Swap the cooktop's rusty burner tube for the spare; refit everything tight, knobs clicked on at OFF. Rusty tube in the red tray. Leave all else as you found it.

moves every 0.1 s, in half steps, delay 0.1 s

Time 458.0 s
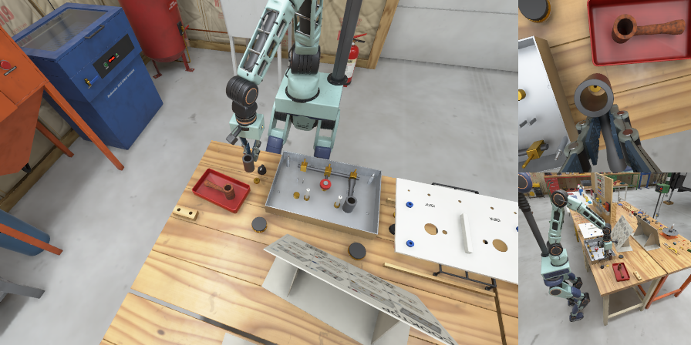C556 R485678389500600500404500528015e530559446

B501532500
B501531500
B501530500
B501529500
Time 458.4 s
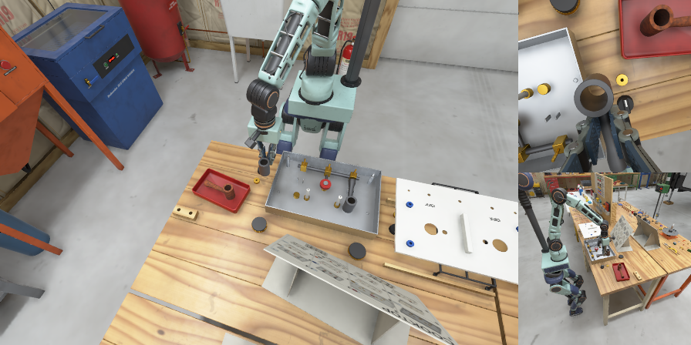C556 R498678384500600500404500528015e543559441

B501527500
B501525500
B501523500
B500522500
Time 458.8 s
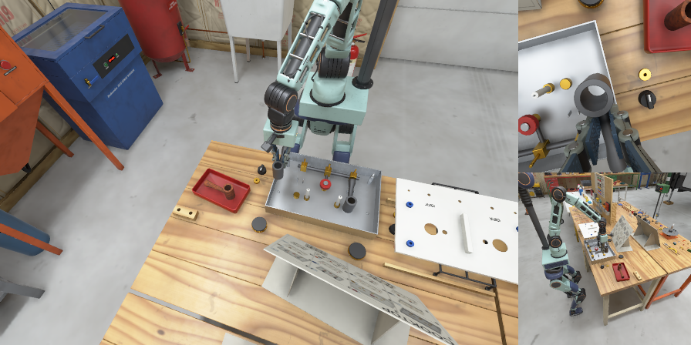C556 R510678380500600500404500528015e555559437

B500520500
B501518500
B501516500
B500514500
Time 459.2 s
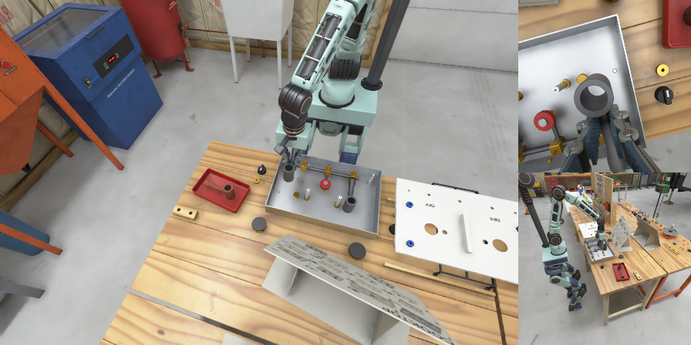C556 R518678377500600500404500528015e563559434

B500512500
B500510500
B501508500
B500506500
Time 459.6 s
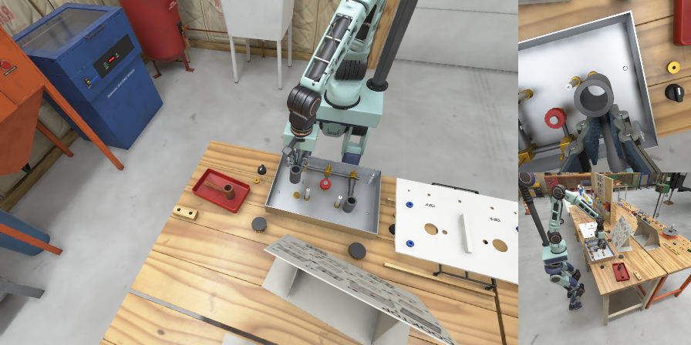C556 R524678376500600500404500528015e569559433

B500504500
hold
hold
hold
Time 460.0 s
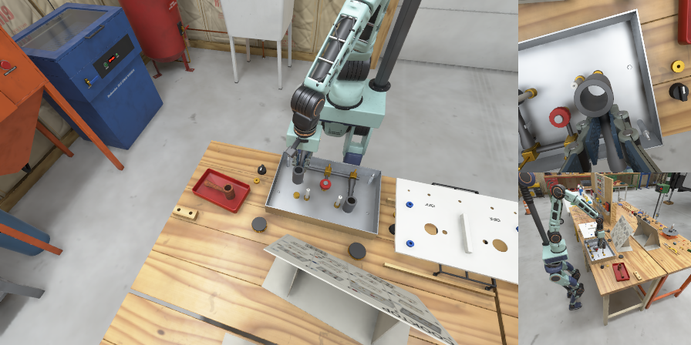C556 R525678375500600500404500528015e570559432

hold
R502516498
R503538494
R503558494500502502500
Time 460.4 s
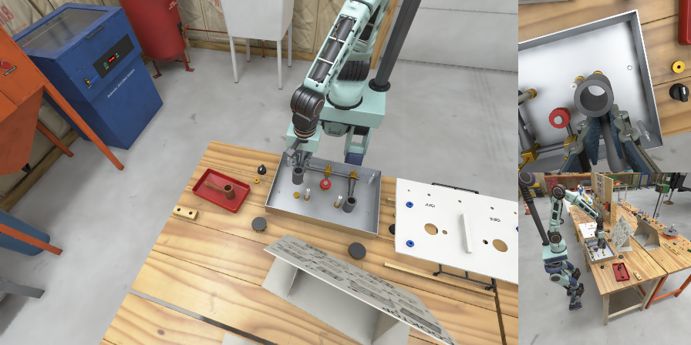C556 R525680375500600500404500528015e570559431

R505568494
R504562498
R500550500
R500532500
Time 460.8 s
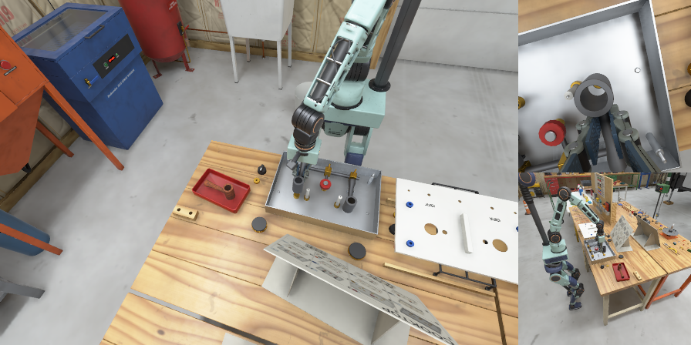C556 R526693374500600500404500529015e568563423

R500520500
hold
R500502500
hold
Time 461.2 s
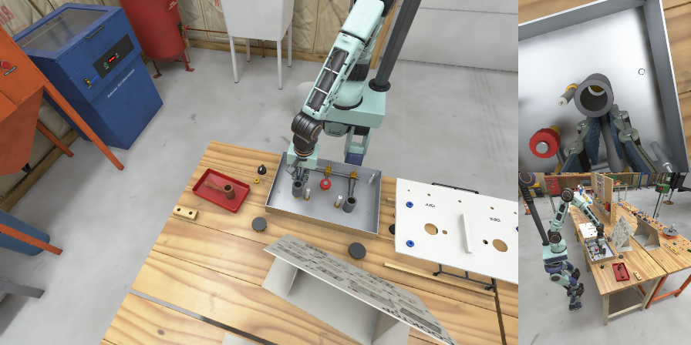C556 R526699374500600500404500529015e567565419

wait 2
R500502500
R500508500
R500510500
R500510500
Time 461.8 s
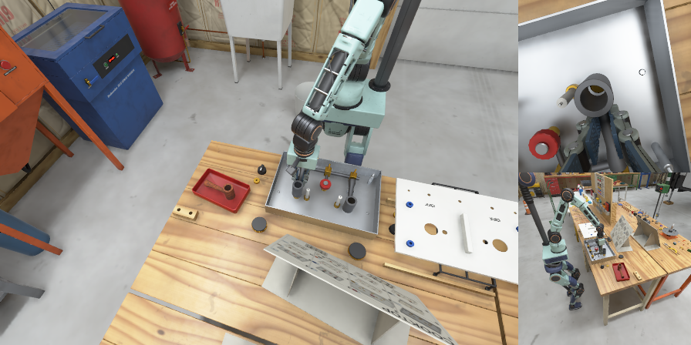C556 R526700374500600500404500529015e566565419

R500510500
R500510500
R500508500
R500508500
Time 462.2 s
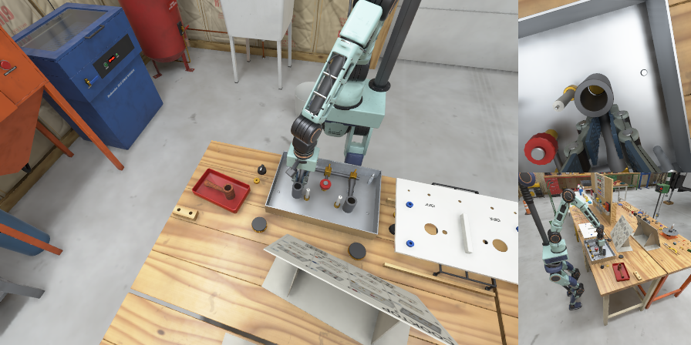C556 R526702374500600500404500529015e566566417

R500510500
R500510500
R500510500
R500508500
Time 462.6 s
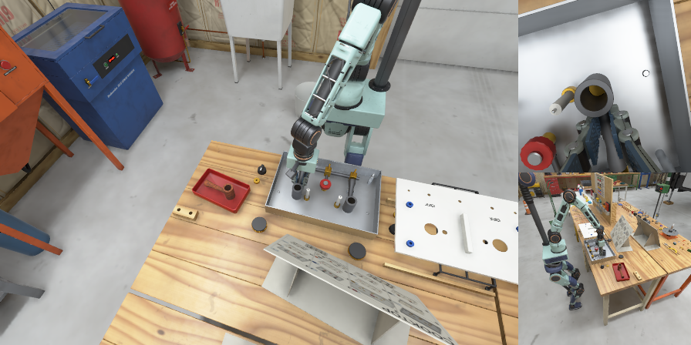C556 R526704374500600500404500529015e565567416

R500504500
R500498500
hold
hold
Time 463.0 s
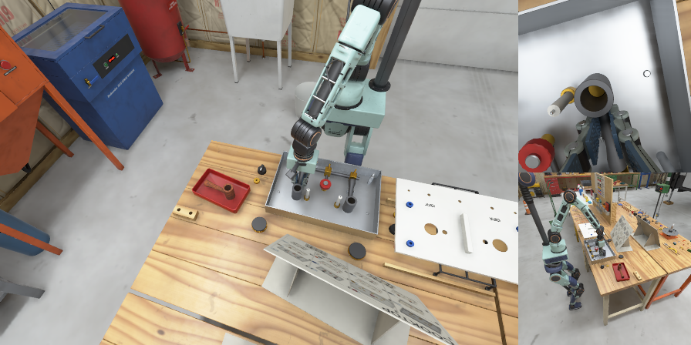C556 R526705374500600500404500529015e565568415

R500500500
hold
hold
R500500500500500500515
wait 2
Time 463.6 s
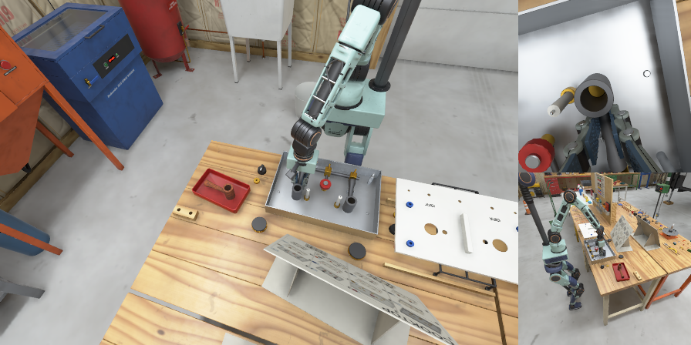C556 R526705374500600500404500529020e565568415

hold
R500492500
R500472500
R500456500
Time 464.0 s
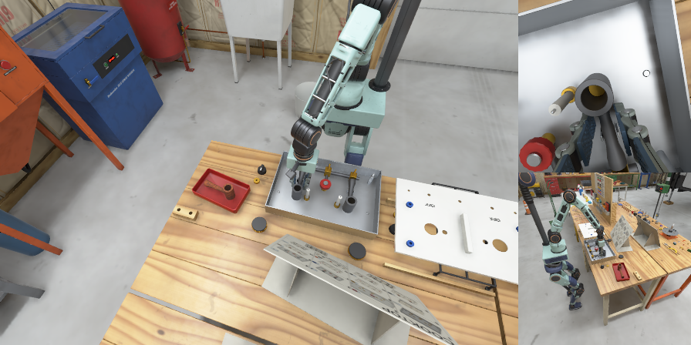C556 R526703374500600500404500529030e565566417

R500450502
R500450500
R500450500
R510452497500500500504
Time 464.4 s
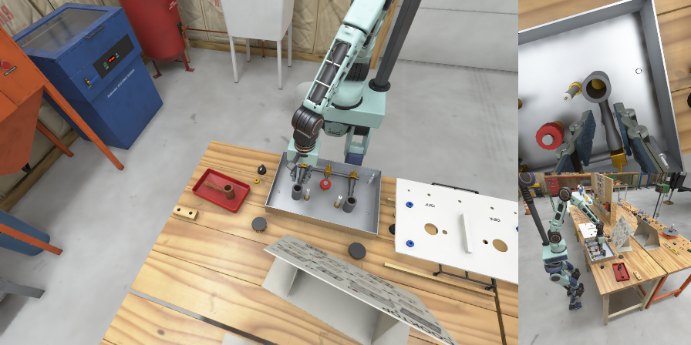C556 R526693374499600499404500529030e568563423

R533456487
R560466477
R581484471
R591496466
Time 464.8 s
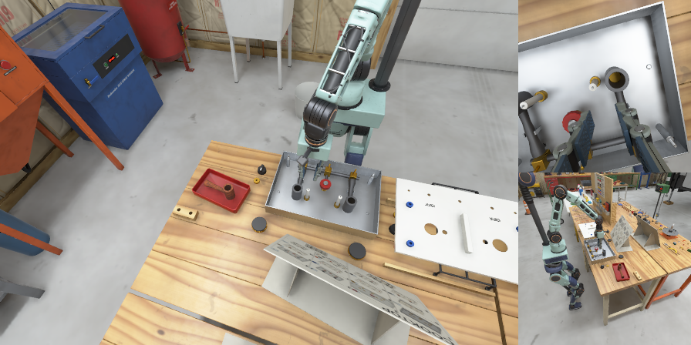C556 R538684369499600499404499529034e573559429

R597500464
R595500466
R595500466
R595500464
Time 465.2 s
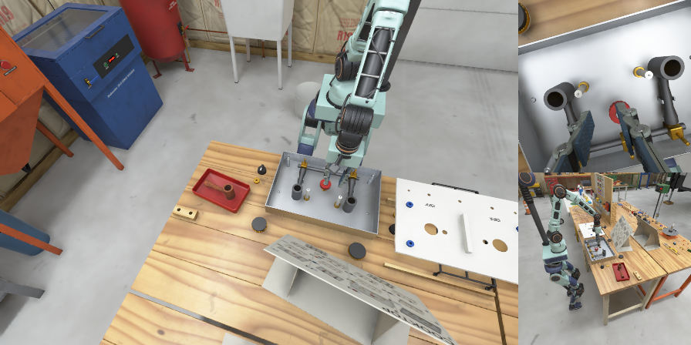C556 R557684363499600500404499529034e578559429

R595502464
R595500464
R595500466
R595500464e540514479
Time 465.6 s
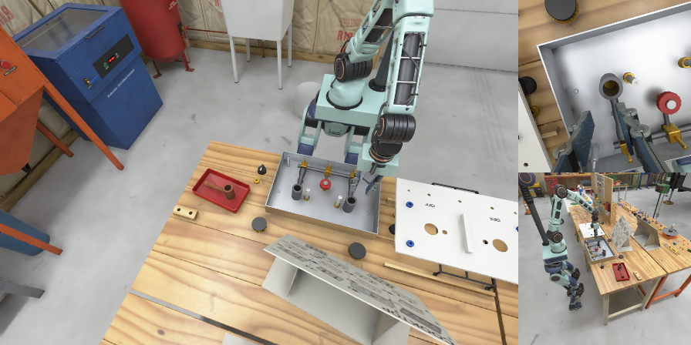C556 R578684354499600500404499529034e585561426

R595500466
R597500464
R593500464
R595500464
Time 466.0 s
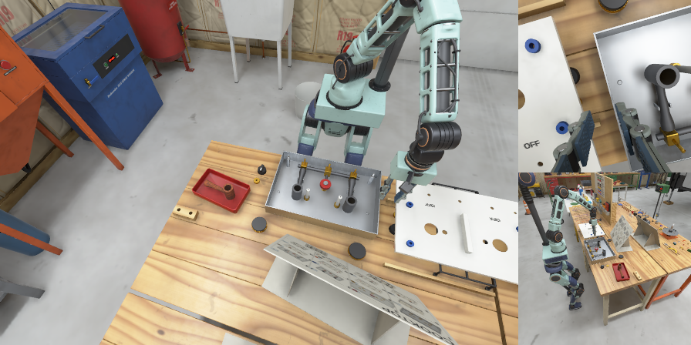C556 R599684347499600500404500529034e594565421

R597500464
R595500464500500500500
R595500464
R595502464
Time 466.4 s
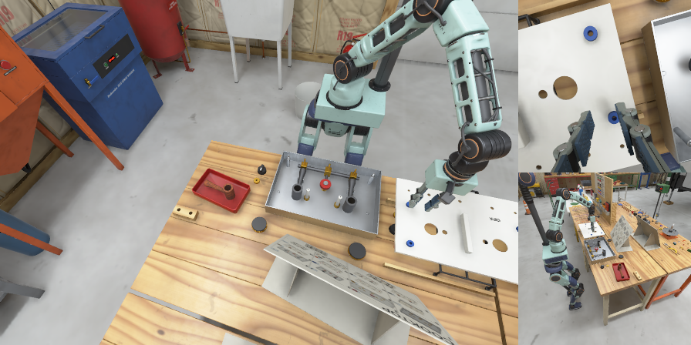C556 R621684339499600501404499529034e602571415

R597502464
R595500466
R593500466
R579500469
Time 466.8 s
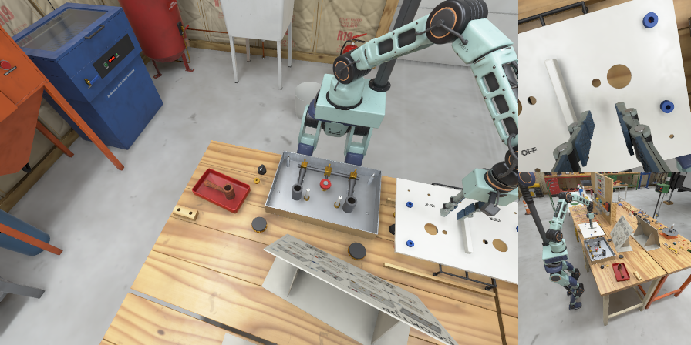C556 R642684331499600501404499529034e612580408

R560500477
R537500487
hold
R504500498
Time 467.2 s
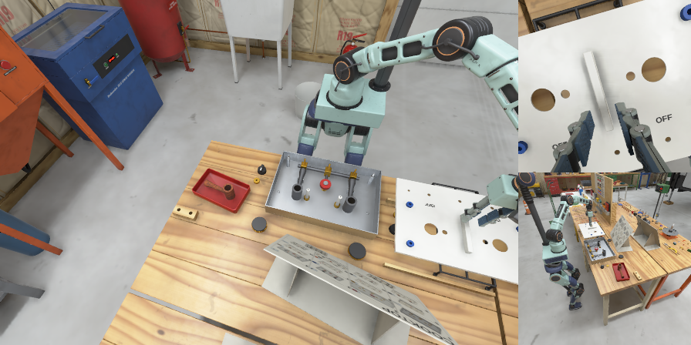C556 R653684327500600501404499529034e618588403

hold
hold
R500516500
R500530500
R500538500
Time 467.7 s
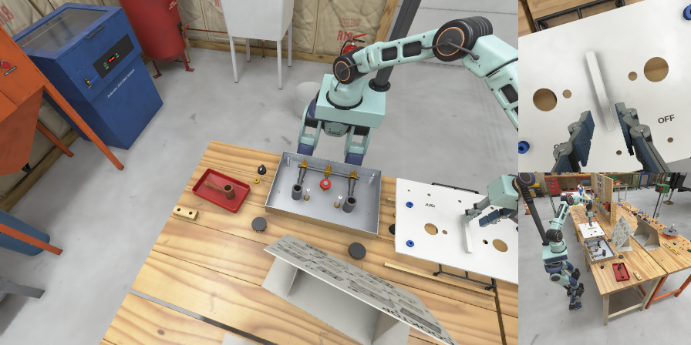C556 R653685327500600500404500529034e619589403

R500536500
R500530500
R500520500
R498510500
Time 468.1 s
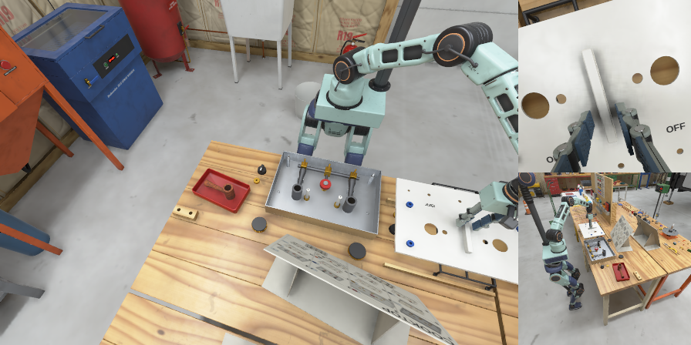C556 R654693327500600500404500529034e619592402

hold
hold
R500498500500500500466
hold
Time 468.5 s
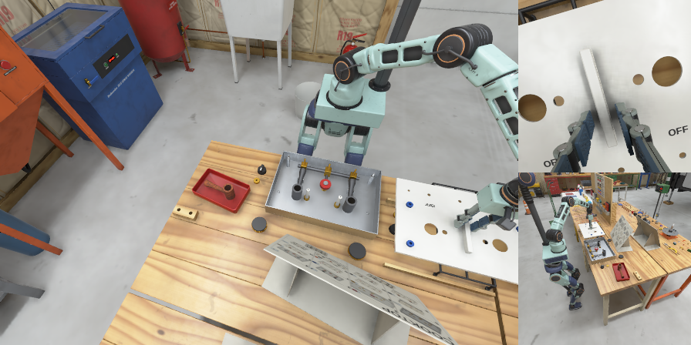C556 R653694327500600500404500529034e620592401

hold
hold
hold
hold
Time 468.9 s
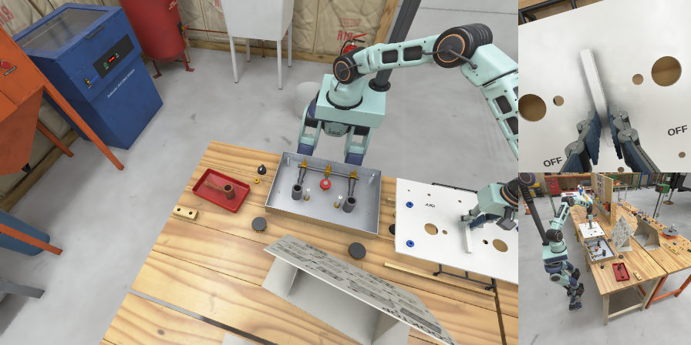C556 R653694327500600500404500529014e620592401

hold
hold
R502488498e503498506
R502474500e503492510
R502450500
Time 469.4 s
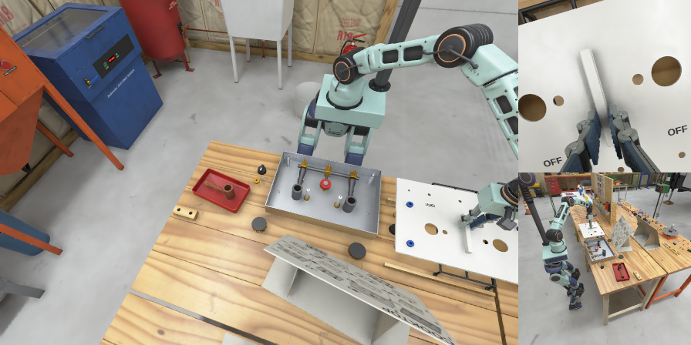C556 R653693327500600501404500529013e620592402

R494436501
R469436509
R442448521
R417468531
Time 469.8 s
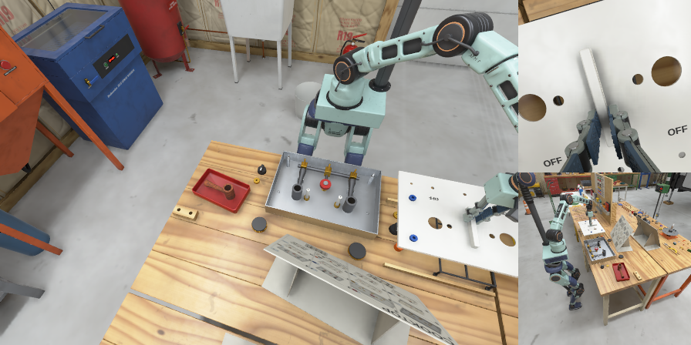C556 R649682328500600500404500529013e618587405

R407488536
R400496538
R402494538
R400494538
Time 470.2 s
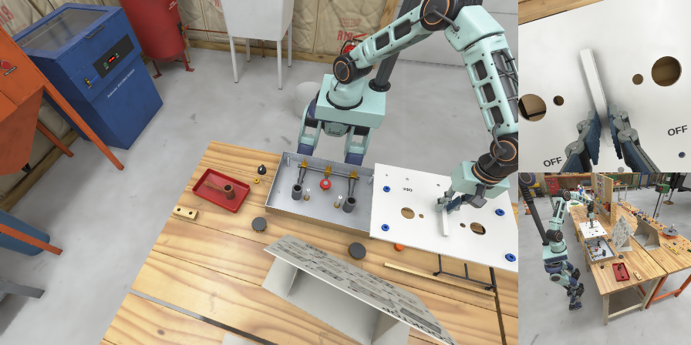C556 R629680336500600499404501529013e607574413

R402494538
R402494538
R402494538
R405494536
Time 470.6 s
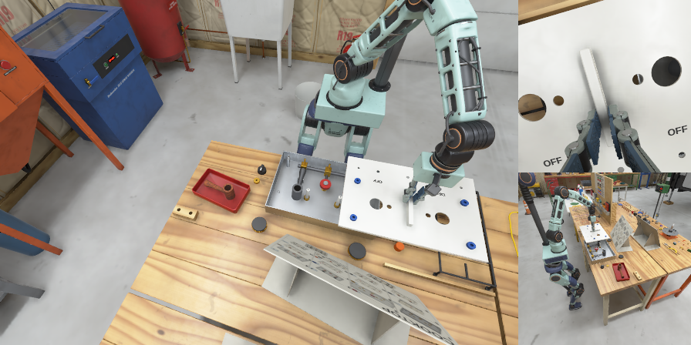C556 R607680344500600500404500529013e597566420

R405496536
R400496538
R402494538
R402494538
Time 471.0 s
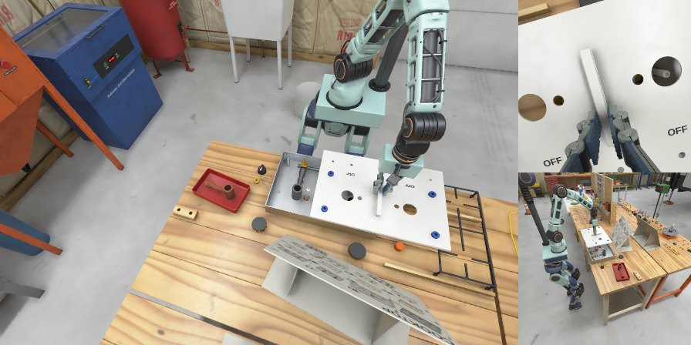C556 R585680352500600500404500529013e589562425

R403496536
R405496536
R407496536
R411502534e482498504
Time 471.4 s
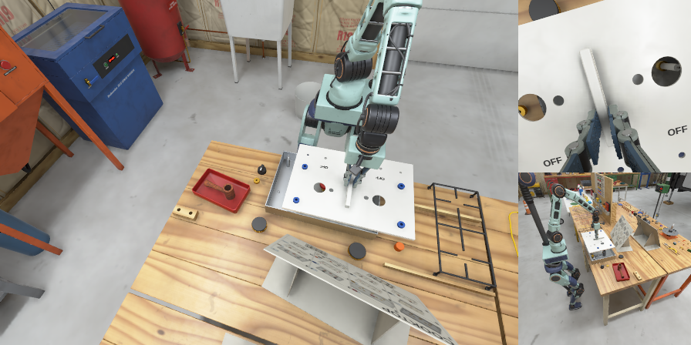C556 R564680360500600500404500529013e581559430

R417510531
R446520519
R477526510
R496518502
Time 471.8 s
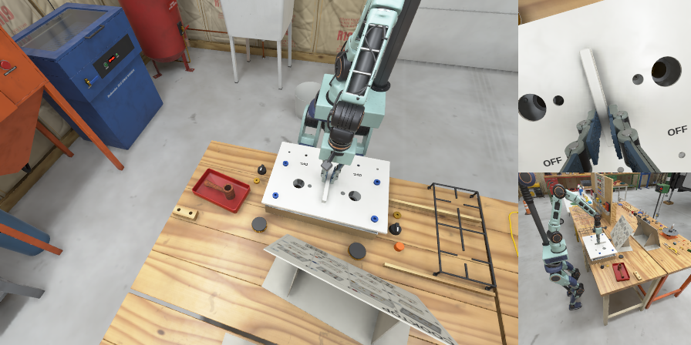C556 R549684366500600500404500529013e577559430

hold
hold
hold
hold
R500500500
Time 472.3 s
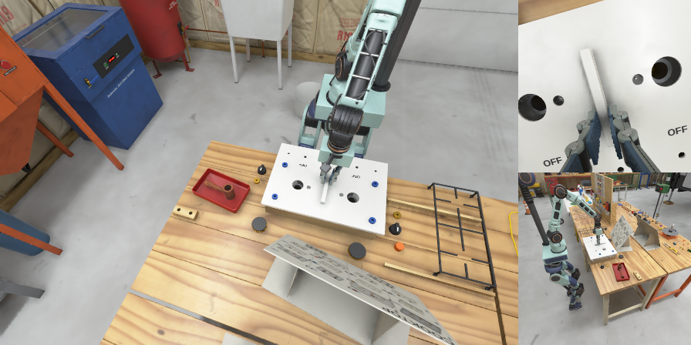C556 R549686366499600500404499529013e577560428

R502504500
R502506502
R500506502
R500506500
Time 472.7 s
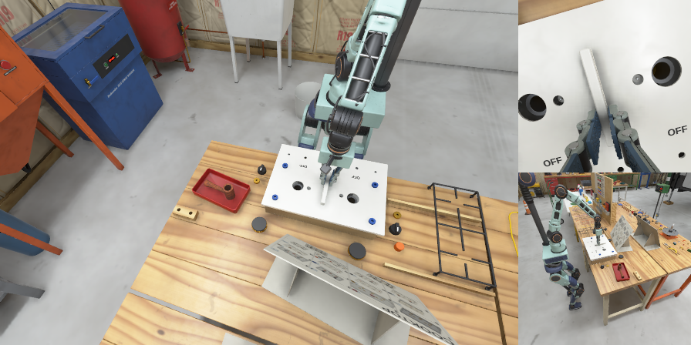C556 R549687366499600500404499529013e577560427

R500506500
R500506500
R500504500
R500504500
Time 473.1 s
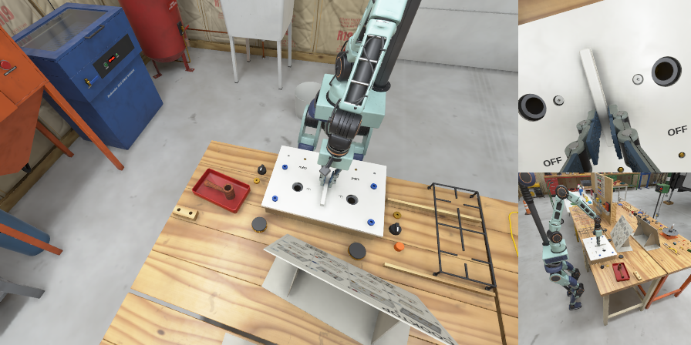C556 R549690366499600500404499529013e577561425

R502506500
R502506500
R500506500
R500506502
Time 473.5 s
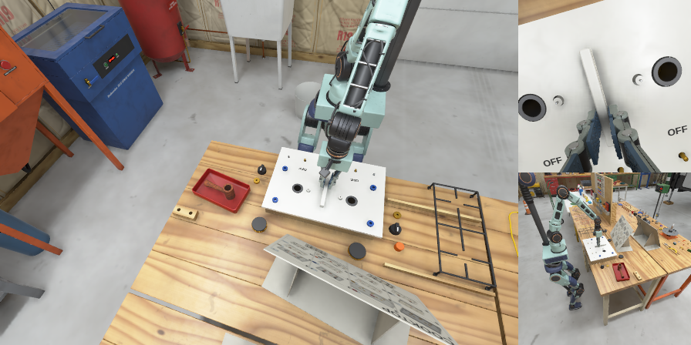C556 R549692366499600500404499529013e577562424

R500504502
R500500500
R500496500
hold
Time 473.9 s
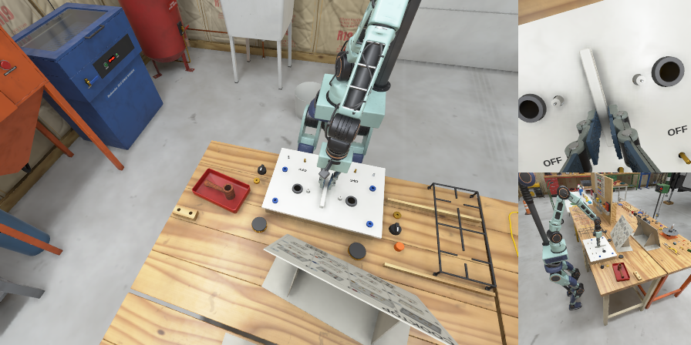C556 R549693366499600500404499529013e577562423

hold
hold
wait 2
R500496500500500500520
R500500500
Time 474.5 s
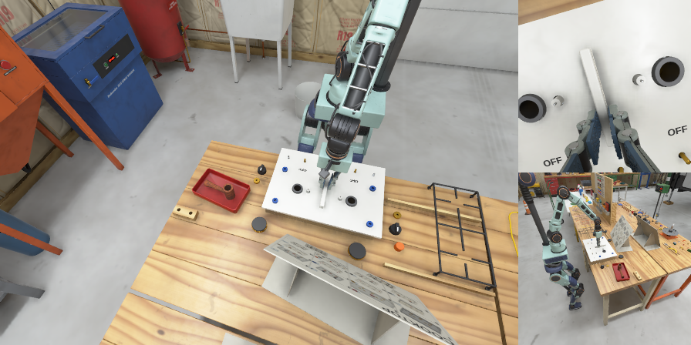C556 R549693366499600500404499529013e577562423

hold
hold
hold
R500490502
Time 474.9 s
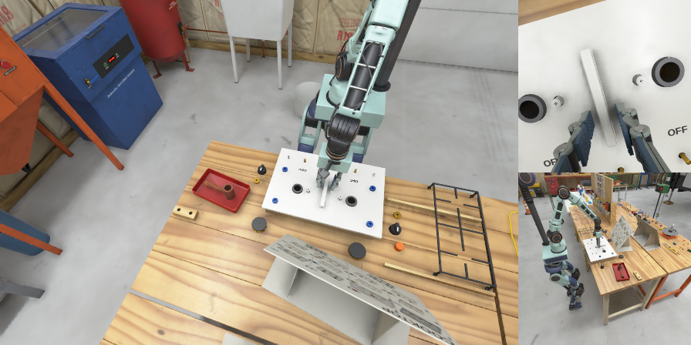C556 R549693366499600500404499529034e577562423

R500476500
R500466500
R500466500500500500506
R514464495
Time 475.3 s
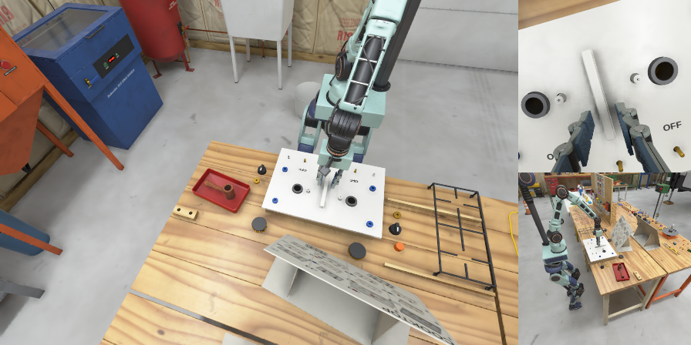C556 R549689366499600500404499529034e577561426

R535462487
R562472477
R585488469
R595498464
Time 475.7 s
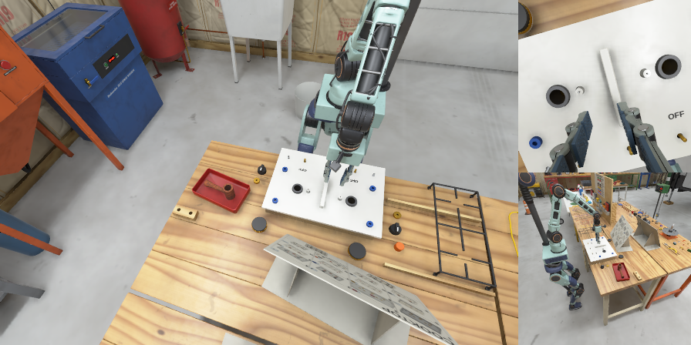C556 R556681363499600500404499529040e579559430

R597500464
R597502464500500498500
R598500462
R597500464
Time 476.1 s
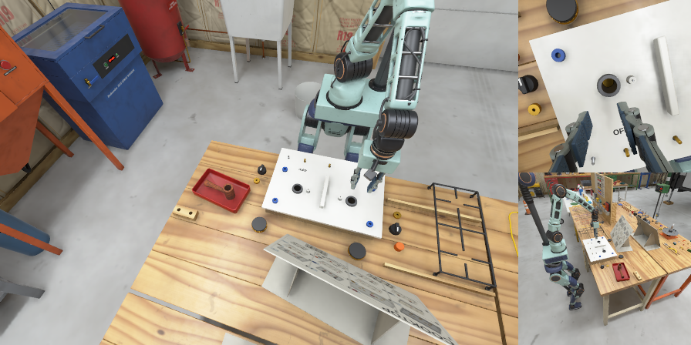C556 R578681355499600500404499529040e586561427

R597500464
R597504464
R597512464
R575536472
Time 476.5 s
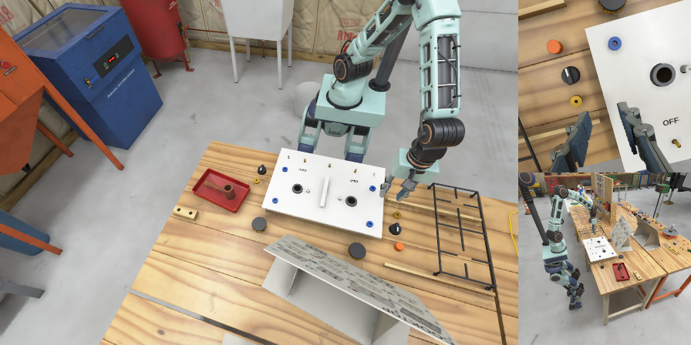C556 R600681347499600500404499529040e594564421

R542566484e533532463
R517572491
R504556498
R500532500
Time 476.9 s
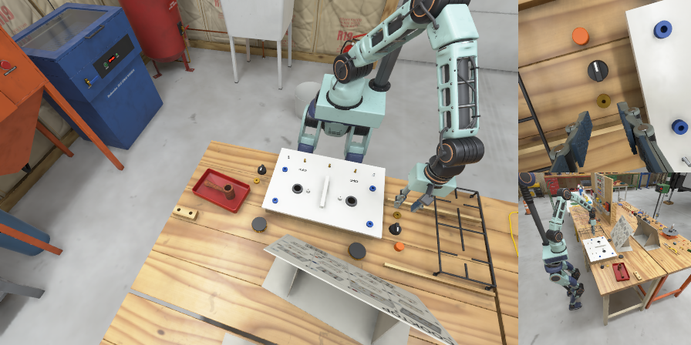C556 R611693343500600501404499529040e601571413

hold
R498502500
hold
hold
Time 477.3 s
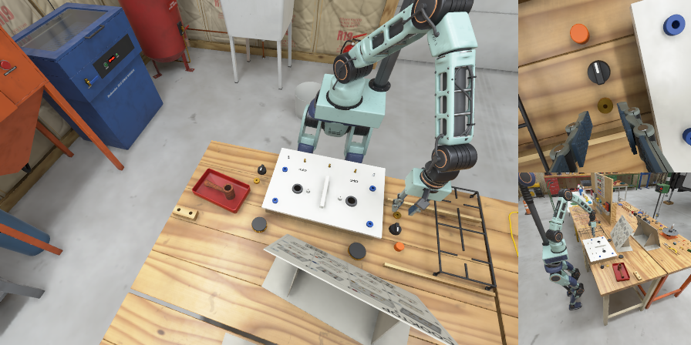C556 R611697343500600500404500529040e601573411

R500508500
R500524500
R500536500
R500538500
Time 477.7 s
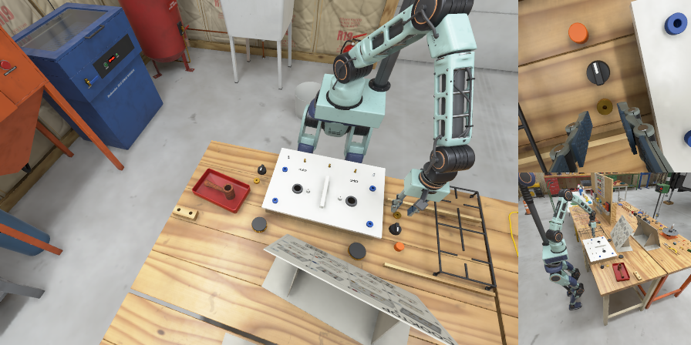C556 R611700343500600500404500529040e602574410

R500532502
R500524500
R500512500
hold
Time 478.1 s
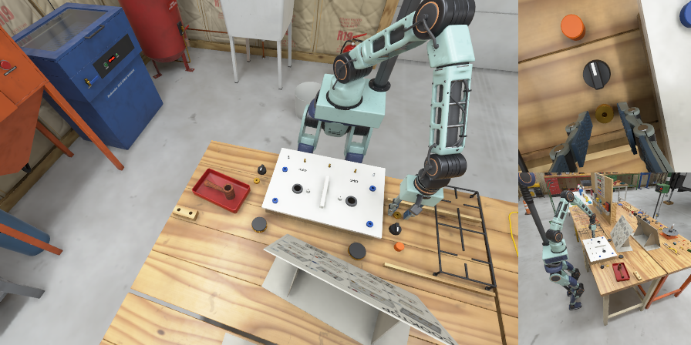C556 R611707343500600500404500529040e602577407

R500500500
R500500500500500500481
hold
hold
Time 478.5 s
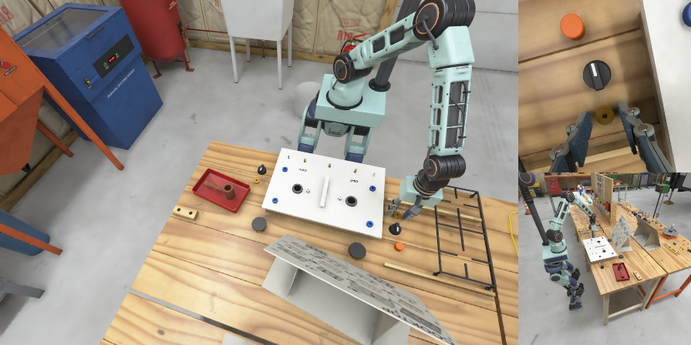C556 R611707343500600500404500529038e602577407

hold
hold
hold
R500488500
R500474500
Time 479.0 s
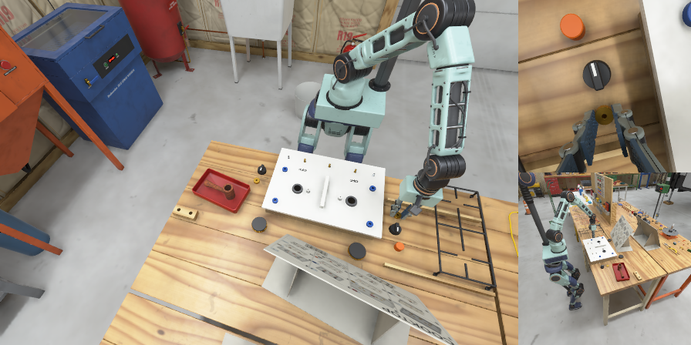C556 R611707343500600500404500529024e602577407

R500452500
R500436500500494500500
R500434500500462500500
R500444500500428500500
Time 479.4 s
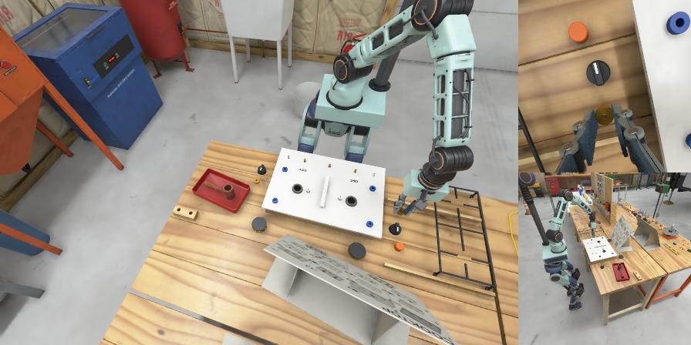C556 R611698343500600500404500527024e601573411

R498452504502414500500
R493458511502412500500
R490466517502410498500
R488474525502410498500
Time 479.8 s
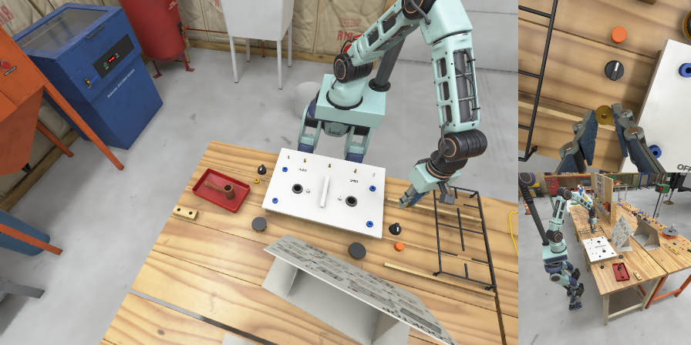C556 R610686344500600500406500467024e594568416

R483484535500410500500
R480492542500410500500
R478498546502408500500
R476500548502408500500
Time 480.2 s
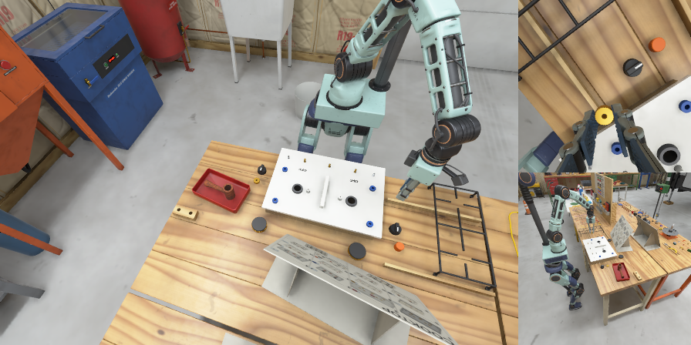C556 R607682351500600500448500415024e587563422

R476500550502408498500
R476498550502410498500
R476500550502408500500
R476500550500408500500
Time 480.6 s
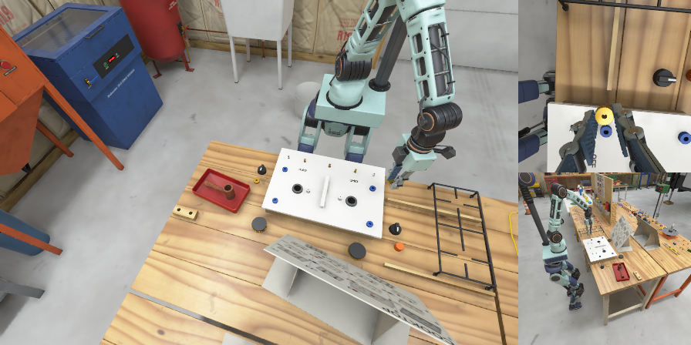C556 R602682362501600500514500401024e582559429

R476500550500408500500
R476502548502408500500
R481510536502414500500
R486518527502420500500
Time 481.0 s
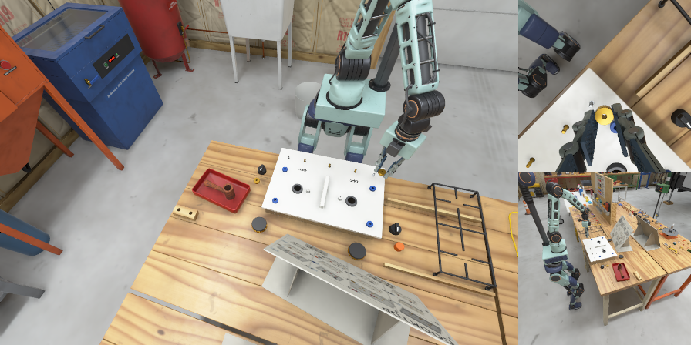C556 R596682373500600500575500434024e578556438

R493520515502438500500
R497518508502458500500e503502492
R498510502500478500500
hold
